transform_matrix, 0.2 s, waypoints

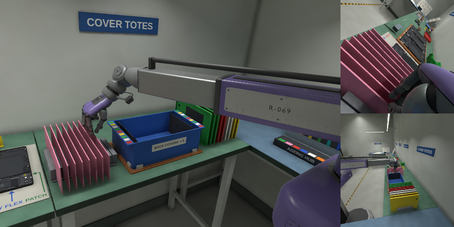R 758 348 125, 12 0 -99, 1 100 0, 3, tips 15 40 121, 24 59 122, 6 57 122, -8 31 78, -18 32 70. Base. Camera -21 591 539, 74 -55 -38, -57 -82 9
matrix: -0.993 0.014 0.121 0.758 0.014 1.000 -0.003 0.348 -0.121 -0.001 -0.993 0.125; gripper: 0.003; thumb: 0.015 0.040 0.121; index: 0.024 0.059 0.122; middle: 0.006 0.057 0.122; ring: -0.008 0.031 0.078; little: -0.018 0.032 0.070
base: 0.000 0.000 0.000

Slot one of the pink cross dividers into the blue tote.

matrix: -0.993 0.014 0.121 0.758 0.014 1.000 -0.002 0.348 -0.121 0.000 -0.993 0.123; gripper: 0.006; thumb: 0.016 0.037 0.122; index: 0.024 0.058 0.122; middle: 0.007 0.058 0.123; ring: -0.008 0.032 0.077; little: -0.018 0.032 0.071
